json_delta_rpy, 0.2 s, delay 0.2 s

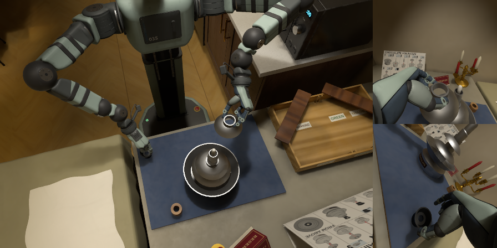R 413 -170 85, 0 0 -100, 87 50 0, 42, tips 13 2 104, 13 77 105, 5 36 62, -8 33 56. L 522 146 357, 40 -67 -62, -86 -51 0, 22, tips 13 -15 104, 13 -60 105, 5 -38 53, -8 -36 47. Base. Camera 900 -66 1113, -47 8 -88, 23 97 -4

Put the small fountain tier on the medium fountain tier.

{"left": {"position": {"x": 23.1, "y": -23.0, "z": -1.5}, "rotation": {"roll": 0.4, "pitch": -0.5, "yaw": 0.0}, "grip": 0.08}}
